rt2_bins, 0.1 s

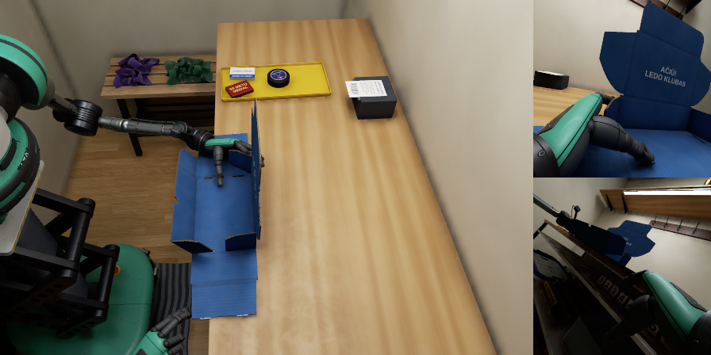R 445 -299 786, 54 55 -64, 45 46 77, 96, tips 15 -10 124, 23 104 125, 6 106 125, -10 40 66, -22 39 60. L 604 89 886, 40 -82 -41, -85 -17 -50, 96, tips 38 13 121, 24 -107 124, 6 -106 125, -10 -40 66, -22 -39 60. Base. Camera 635 -650 1775, 3 63 -78, 100 -5 0

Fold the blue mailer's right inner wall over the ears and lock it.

0 136 128 126 128 128 128 1 128 128 128 128 128 128 128 128 128 128 128 128 128 128 128 128 128 128 128 128 128 0 128 128 128 128 128 128 128 128 128 128 128 128 128 128 128 128 128 128
